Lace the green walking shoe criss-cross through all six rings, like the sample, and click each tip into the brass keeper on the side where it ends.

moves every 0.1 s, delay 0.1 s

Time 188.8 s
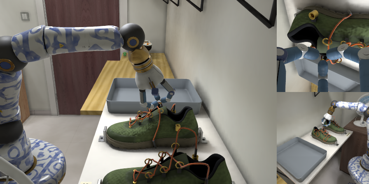C522 R524583430536589527412523541015t500484633i513508633m487508632e420537405

hold
hold
R500499498503504503500t500502500i499499500m501500500
R500499496505508507500t500502499i498499499m502499499
R501500494507511510500t500504498i495497497m505497497
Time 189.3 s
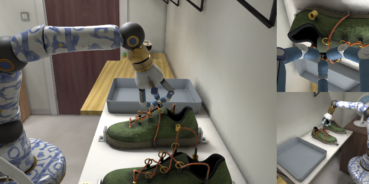C522 R523583429535589528413519545014t500485633i513507633m487508632e422538405

R501501493507512511500t500501500i499500500m500499500
R501503492507512511500t500499501m499500501
R501505492508512511500i502501502
R501507493508512511500
R501507494507513511500
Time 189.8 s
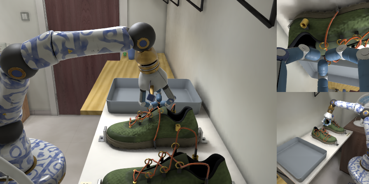C522 R523585425522591535426492566012t500486633i512507633m488507632e430544403

R501507495507512511500
R501508494508512511500
R501509494508512511500
R501509495508513511500
R501508496508513511500
